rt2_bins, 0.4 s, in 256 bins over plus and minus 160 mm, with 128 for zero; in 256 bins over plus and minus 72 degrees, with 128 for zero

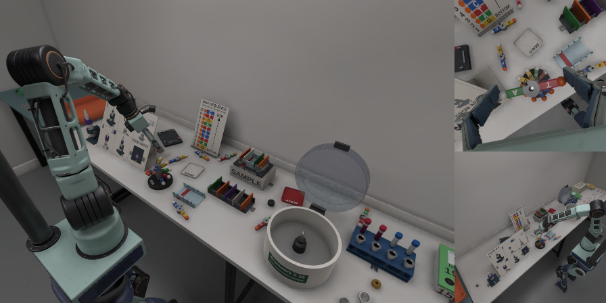R 444 230 1049, 37 -15 -92, -35 -94 1, 125. Base. Camera -128 -575 1687, 66 47 -58, 59 -81 2

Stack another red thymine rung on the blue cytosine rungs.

0 128 128 126 128 128 128 41 128 128 128
